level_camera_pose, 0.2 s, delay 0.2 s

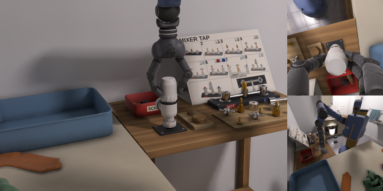R 70 363 1185, -1 100 -1, -100 -1 -5, 47, tips 0 -34 176, 15 35 178, -15 35 178. Base. Camera 513, -1 31 95, 100 5 0
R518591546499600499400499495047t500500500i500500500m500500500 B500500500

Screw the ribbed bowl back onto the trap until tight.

R518591545500600500422500562033t500503500i500498500m500498500
